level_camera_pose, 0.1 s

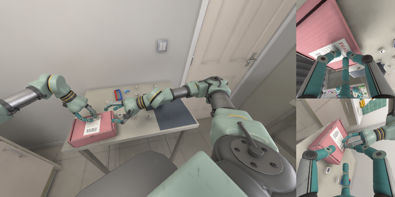R -179 382 323, -91 41 -1, -28 -59 76, 59, tips 0 -38 147, 33 19 147, -33 19 146. L -315 453 355, 34 94 3, -31 9 95, 11, tips 0 11 147, 15 -14 150, -9 -5 146. Base. Camera 1405, 0 66 75, 100 0 0
R455596331409541499472441576059t500500500i500500500m500500500 L421613339534594503469509595011t500500500i500500500m500500500 B500500500

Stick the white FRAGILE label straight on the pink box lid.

R457594332409541498472441576060 L421617339534594503469508595009t500499500i501509500m500500501
